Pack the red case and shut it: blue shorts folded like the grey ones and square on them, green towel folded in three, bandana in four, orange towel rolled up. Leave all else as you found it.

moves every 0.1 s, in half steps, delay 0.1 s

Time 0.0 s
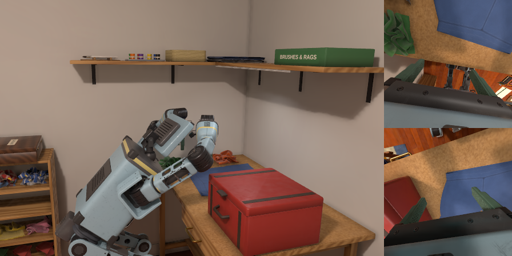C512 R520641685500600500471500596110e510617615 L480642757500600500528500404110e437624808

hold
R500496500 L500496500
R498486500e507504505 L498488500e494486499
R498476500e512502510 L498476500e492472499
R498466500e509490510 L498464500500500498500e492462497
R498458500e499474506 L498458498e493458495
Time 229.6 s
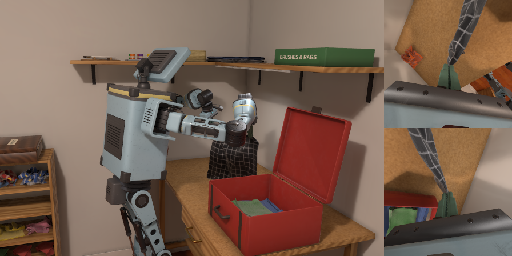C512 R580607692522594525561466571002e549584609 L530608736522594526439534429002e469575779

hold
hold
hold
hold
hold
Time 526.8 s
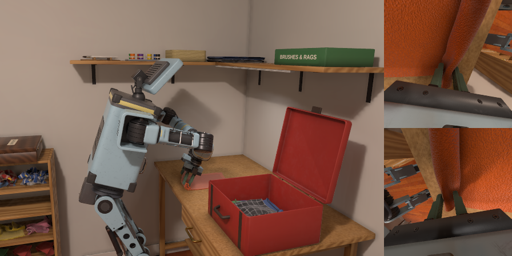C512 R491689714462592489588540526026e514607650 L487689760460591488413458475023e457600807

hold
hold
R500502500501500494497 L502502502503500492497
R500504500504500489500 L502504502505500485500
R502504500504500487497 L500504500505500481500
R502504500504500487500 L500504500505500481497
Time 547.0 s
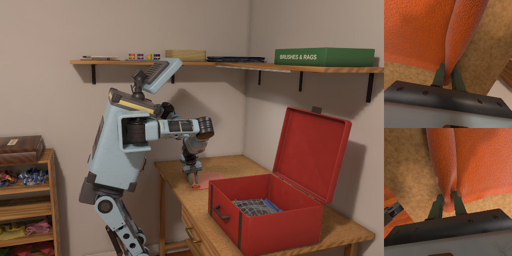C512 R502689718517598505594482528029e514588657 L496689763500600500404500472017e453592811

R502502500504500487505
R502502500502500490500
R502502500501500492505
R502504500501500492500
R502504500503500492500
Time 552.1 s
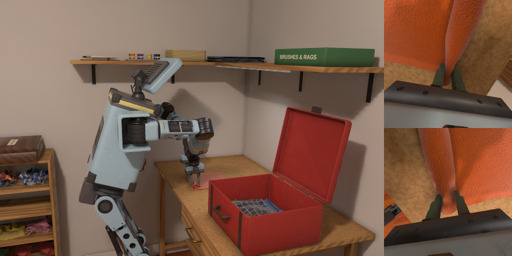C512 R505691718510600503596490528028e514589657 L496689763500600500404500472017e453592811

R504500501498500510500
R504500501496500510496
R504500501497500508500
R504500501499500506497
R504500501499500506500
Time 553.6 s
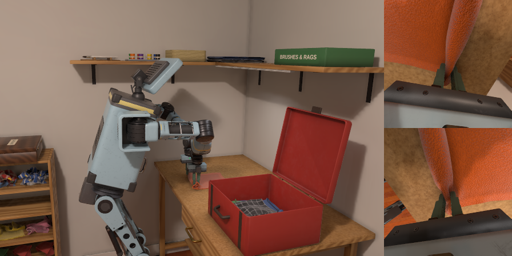C512 R506690719497600499596503528014e514592655 L496688763500600500404500472015e453592811

R494498497501500496500 L494496499500500498500
R489496496501500496500 L489496496
R485494495501500496500 L485496495500500498500
R485492495501500496500 L486494498501500496500e495492505
R487492496501500496500 L486494498
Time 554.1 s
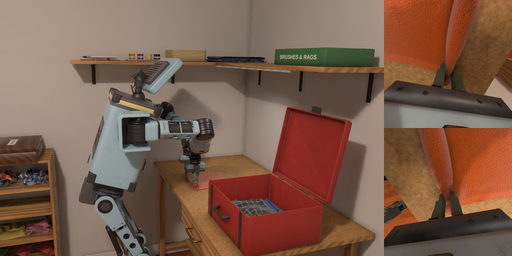C512 R503688718501600500596499528014e515589655 L493687762502600501404502472015e452591812

R485494495501500496500 L485496495500500498500
R483494495 L483496495
R479498494 L479498494500500502500
R479500494500500502500 L479498494
R479500494 L479500494500500502500
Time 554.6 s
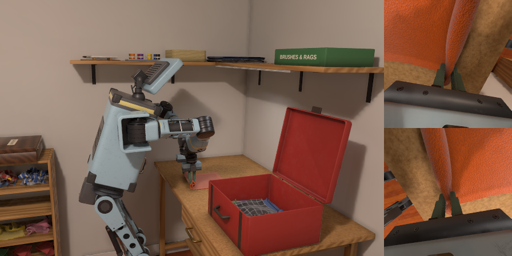C512 R498687716503600501596497528014e515587655 L489686761503600501404503472015e450590814

R477498494499500504500 L479500494499500504500
R477498494e497492504 L477500494
R479500492 L477498494500500502500
R481500495500500502500 L481498495500500502500
R485500495 L487500496
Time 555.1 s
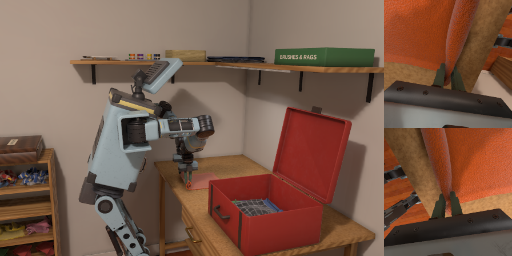C512 R492687715501600500596499528014e514586656 L482686759501600500404501472015e448591815

hold
hold
hold
R502500502496500510500 L502500500496500510500
R502500502495500519500 L504500501495500519500
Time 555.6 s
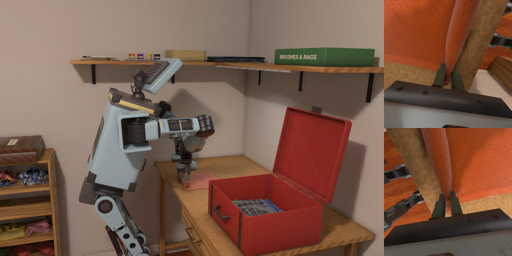C512 R491687714497600499596503528014e514587655 L481686759497600499404497472015e448591815

R502500500494500523500 L506500501494500521500
R502500498494500523500 L504500501494500521500
R502500500494500523500 L502500500494500523500
R502498500494500521490 L502498500494500523500
R502498500492500521500 L502498500494500521500e518504487
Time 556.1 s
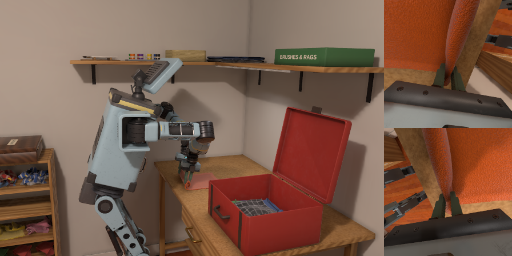C512 R492687715476597494593525527011e515594652 L482686759476597493407475473015e453592811

R502498500492500523505 L502498500494500521500
R502498500494500521504 L504498501494500521500
R502498500498500512500 L502498500496500511500
L500500500
hold
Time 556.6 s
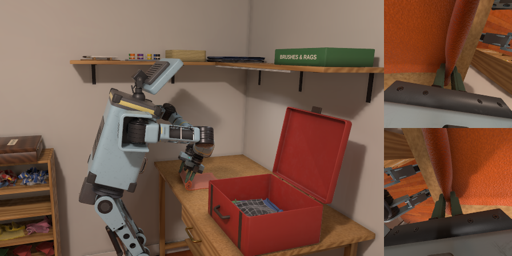C512 R493686715463592490589538526014e515599652 L483685759463592489411462474015e456594809

hold
R502500500499500508500 L502502500499500508500
R504502501495500517500 L504504501495500517500
R506504503494500523500 L506504501494500523500
R506502503494500525500 L508502503494500525500
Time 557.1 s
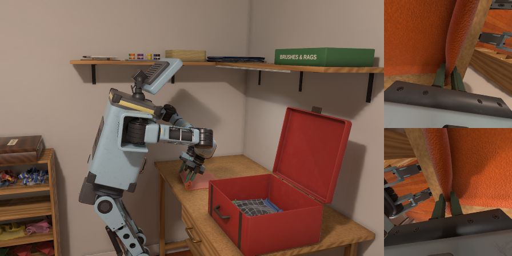C512 R493687715453587487584548525014e514604653 L484686759454588487416452475015e458597806

R506502501492500525500 L508504503492500525500
R506502503492500523500 L506504501492500523500
R508502503492500523500 L506504503494500523500
R508502503494500525500 L508502503494500525500
R508502503494500521500 L510502502494500521500
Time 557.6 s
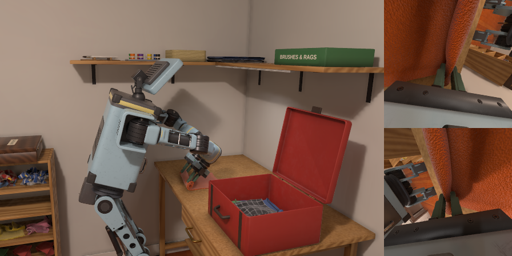C512 R495687716434573481570568521014e508613661 L486687760435573481430432480015e464604799

R512502502495500515500 L511504504497500516500
R513504504496500511500 L513504504498500512500
R513504504496500510500 L513504504496500510500
R508502503499500508500 L511502504497500508500
R502500500
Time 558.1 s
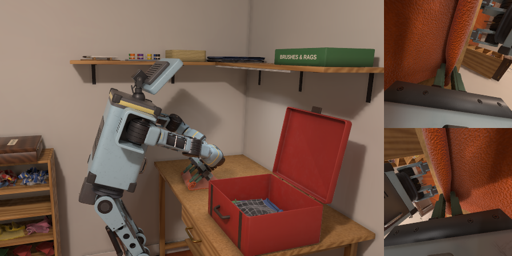C512 R499688717426564479562577518014e498619672 L489687761427564478438423482015e468610791

hold
hold
R502500500498500498505 L500500500500500498505
R504502501501500492504 L502502500503500494504e501486506
R504502501504500489509 L504500501504500489504e498480512
